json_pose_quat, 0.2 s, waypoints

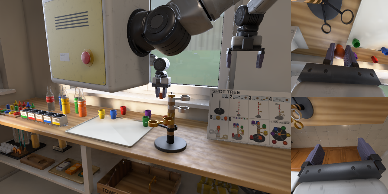R 398 -364 1238, 0 0 -100, 34 -94 0, 94. L 489 58 1044, 0 0 -100, -20 98 0, 28. Base. Camera -432 -508 1294, 78 58 -23, 59 -81 0
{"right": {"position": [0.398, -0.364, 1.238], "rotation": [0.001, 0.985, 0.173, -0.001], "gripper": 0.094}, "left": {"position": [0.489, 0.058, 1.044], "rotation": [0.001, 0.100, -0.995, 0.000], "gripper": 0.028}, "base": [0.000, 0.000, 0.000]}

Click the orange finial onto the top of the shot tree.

{"left": {"position": [0.472, 0.011, 1.080], "rotation": [0.000, 0.100, -0.995, 0.001], "gripper": 0.015}}
